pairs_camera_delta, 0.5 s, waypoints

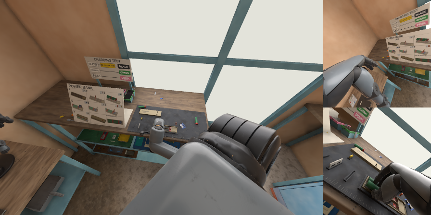R -31 145 790, -1 50 87, 13 -86 50, 13, tips 17 32 123, 25 61 125, 6 61 124, -13 42 57. L -467 79 316, 0 66 75, 70 54 -47, 96, tips 17 13 122, 29 -106 123, 6 -107 125, -18 -107 121. Base. Head -44 49. Camera 1579, 0 -66 -75

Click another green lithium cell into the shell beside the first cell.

R: position x=+0 y=+3 z=+5 rotation rx=-0.2 ry=+0.2 rz=+0.0 grip=-13 thumb thumb_x=+3 thumb_y=+15 thumb_z=-4 index index_x=-1 index_y=-7 index_z=-2 middle middle_x=+0 middle_y=-5 middle_z=-2 ring ring_x=+0 ring_y=+1 ring_z=-1 | L: position x=+0 y=-1 z=+0 | base forward=+0 left=+0 turn_left=+0.0 | head pan=+0.4 tilt=+0.0
